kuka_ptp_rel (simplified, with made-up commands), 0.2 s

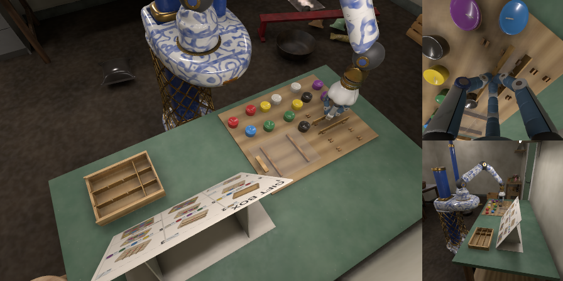R joints -51 54 -20 90 25 40 19, 475 308 822, 1 -1 -100, 100 0 1, 0, tips 0 -8 146, 5 4 146, -6 4 145. Torso joints 567. Base. Camera 749 -318 1511, -46 25 -85, 47 88 0

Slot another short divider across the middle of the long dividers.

PTP_REL {A1 0.53, A2 -3.34, A3 -0.08, A4 2.52, A5 -1.34, A6 0.57, A7 -2.29}
GRIP(29.9)
SET_index({index_x 0.3, index_y -0.4, index_z 1.1})
SET_middle({middle_x 1.3, middle_y 0.6, middle_z 0.3})
